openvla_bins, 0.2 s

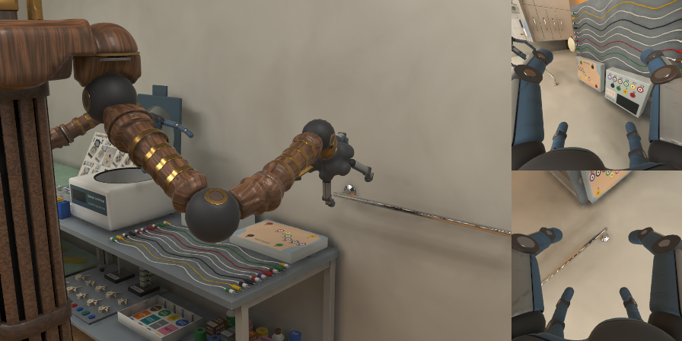R 244 7 1625, 31 34 89, 26 -93 26, 159, tips 0 -92 179, 87 0 179, 0 87 179, -87 0 179. L -341 -73 2117, 60 75 -27, -79 61 -5, 195, tips 0 110 179, 110 0 179, 0 -110 179, -110 0 179. Base. Camera 755, -1 -97 -24

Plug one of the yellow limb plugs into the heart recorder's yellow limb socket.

85 133 153 116 122 127 186 128 133 128 122 128 128 128 122 128 134 128 128 128 128 128 128 128 128 255 128 128 128 128 128 128 128 128 128 128 128 128 128 128 128
